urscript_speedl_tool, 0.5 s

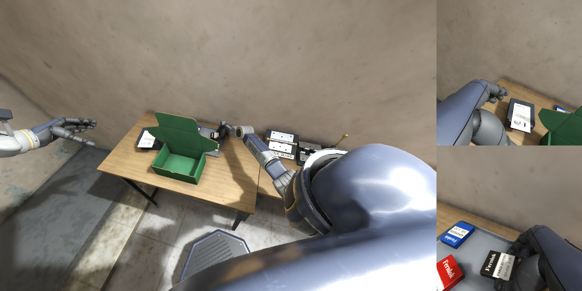R -5 668 587, -61 79 4, 6 0 100, 25, tips 16 17 124, 15 71 125, 6 43 73, -10 40 65, -21 39 58. L -458 393 356, 67 67 32, 43 0 -90, 96, tips 15 12 123, 21 -106 124, 4 -106 125, -13 -107 122, -28 -104 102. Base. Camera 686, 0 80 60, 100 0 0

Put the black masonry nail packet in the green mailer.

speedl(in_tool([0.051, 0.000, -0.066, 0.00, 0.00, 0.00]), a=5) # right
rq_move(227) # right
set_thumb([0.001, -0.009, 0.003]) # right
set_index([-0.002, 0.010, 0.005]) # right
set_middle([0.000, 0.000, -0.009]) # right
set_ring([0.000, 0.000, -0.008]) # right
set_little([-0.001, 0.000, -0.004]) # right
speedl(in_tool([0.000, 0.000, 0.000, 0.00, 0.00, 0.00]), a=5) # left
rq_move(0) # left
set_thumb([0.000, 0.000, 0.000]) # left
set_index([0.000, 0.000, 0.000]) # left
set_middle([0.000, 0.000, 0.000]) # left
set_ring([0.000, 0.000, 0.000]) # left
set_little([0.000, 0.000, 0.000]) # left
set_base([0.000, 0.000, 0.000])
